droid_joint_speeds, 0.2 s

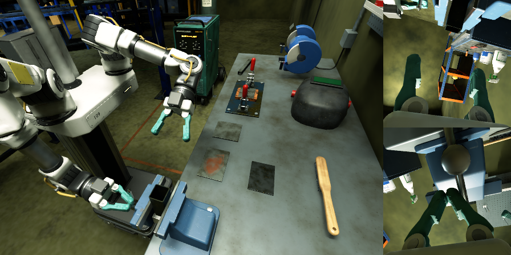R joints 50 52 6 132 -45 -77 -7, 431 -351 92, 98 0 -21, 0 100 0, 0. L joints -59 61 -59 75 -67 -82 74, 517 -210 247, -1 -86 -51, 100 0 -1, 72. Torso joints 760. Camera 710 -523 575, -30 70 -65, 94 34 -6

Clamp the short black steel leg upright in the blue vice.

[0.02, 0.03, -0.04, -0.07, -0.06, 0.01, 0.05, 1.00, 0.00, 0.01, 0.00, -0.03, 0.00, 0.01, 0.02, 0.00, 0.000]
